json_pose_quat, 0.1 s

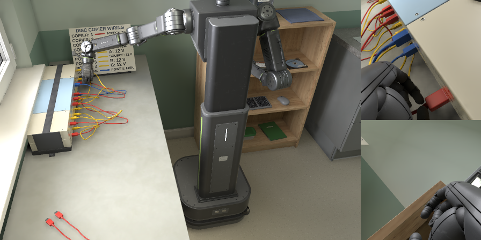R 336 -104 936, 83 27 -49, 37 40 84, 13, tips 14 21 90, 14 57 91, 6 37 62, -9 34 55, -18 32 51. L 314 689 835, 9 26 -96, 100 0 9, 0, tips 14 -30 90, 16 -47 91, 6 -37 57, -8 -35 51, -18 -33 46. Base. Camera -1306 471 1783, 77 -16 -62, -20 -98 1
{"right": {"position": [0.336, -0.104, 0.936], "rotation": [0.348, 0.408, 0.762, 0.364], "gripper": 0.013, "thumb": [0.014, 0.021, 0.090], "index": [0.014, 0.057, 0.091], "middle": [0.006, 0.037, 0.062], "ring": [-0.009, 0.034, 0.055], "little": [-0.018, 0.032, 0.051]}, "left": {"position": [0.314, 0.689, 0.835], "rotation": [0.059, -0.696, -0.705, -0.123], "gripper": 0.000, "thumb": [0.014, -0.030, 0.090], "index": [0.016, -0.047, 0.091], "middle": [0.006, -0.037, 0.057], "ring": [-0.008, -0.035, 0.051], "little": [-0.018, -0.033, 0.046]}, "base": [0.000, 0.000, 0.000]}

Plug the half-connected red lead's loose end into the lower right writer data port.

{"right": {"position": [0.336, -0.105, 0.936], "rotation": [0.348, 0.407, 0.761, 0.365], "index": [0.014, 0.057, 0.092]}, "left": {"position": [0.313, 0.687, 0.838], "gripper": 0.014, "thumb": [0.015, -0.021, 0.091], "index": [0.015, -0.058, 0.091], "middle": [0.005, -0.037, 0.059], "ring": [-0.009, -0.034, 0.054], "little": [-0.017, -0.032, 0.049]}}
